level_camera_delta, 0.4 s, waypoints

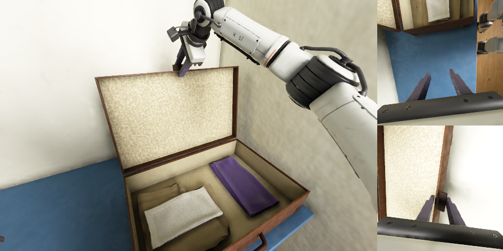R -37 93 636, -34 64 69, -28 -77 57, 38. L -343 324 93, -8 97 24, 50 25 -83, 60. Base. Head -24 30. Camera 596, 0 50 87, 100 0 0

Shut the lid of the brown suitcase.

R505501490499500500499 L500500500 B500500500 E501500
